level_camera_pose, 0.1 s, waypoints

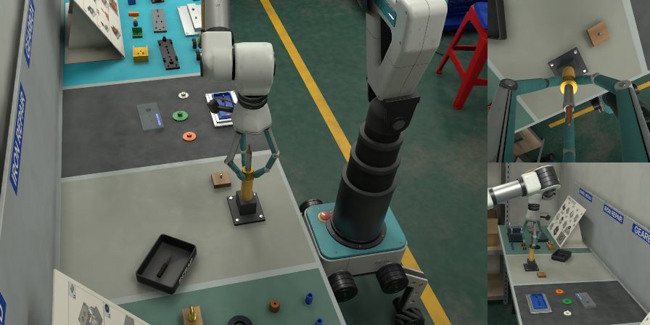R 39 843 843, 0 100 1, 70 0 71, 21, tips 0 -17 198, 15 8 199, -14 9 198. Camera 973, 2 69 72, 100 -3 0
R510711461500600501570500571021t500500500i500500500m500500500

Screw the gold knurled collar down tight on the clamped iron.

R509711461500600501599500515008t500522492i471481486m527483487
